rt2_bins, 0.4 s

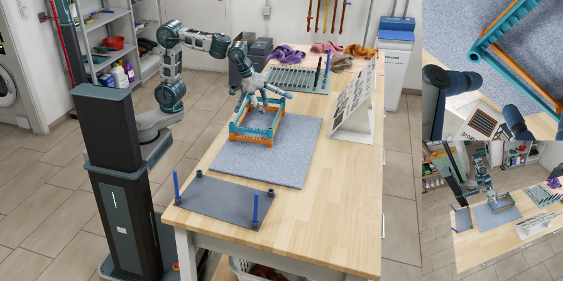R 222 -511 1067, 10 -40 -91, 100 2 9, 41, tips 0 -29 158, 124 0 138, 0 30 158, -124 0 138. Base. Camera -1149 -810 1812, 78 31 -55, 34 -94 -4

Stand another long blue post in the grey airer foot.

0 200 98 127 127 133 166 191 128 128 128 128 128 128 128 128 128 128 128 128 128 128 128
